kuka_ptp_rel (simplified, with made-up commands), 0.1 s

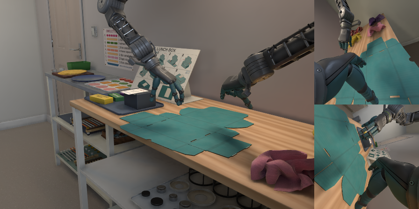R joints 16 57 -109 115 -79 -33 57, 136 -103 972, 59 16 -79, -8 99 13, 72, tips 15 -12 123, 16 106 124, 6 43 75, -10 40 66. L joints -12 56 -94 119 -52 -39 55, -29 105 964, 5 2 -100, -39 92 0, 96, tips 15 12 123, 21 -106 124, 4 -106 125, -13 -107 122. Torso joints 746. Base. Camera -777 -700 1250, 64 72 -27, 75 -66 0

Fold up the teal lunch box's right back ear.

R: PTP_REL {A1 -0.01, A2 -0.01, A3 -0.57, A4 -0.15, A5 1.33, A6 -1.10, A7 3.63}
R: GRIP(71.5)
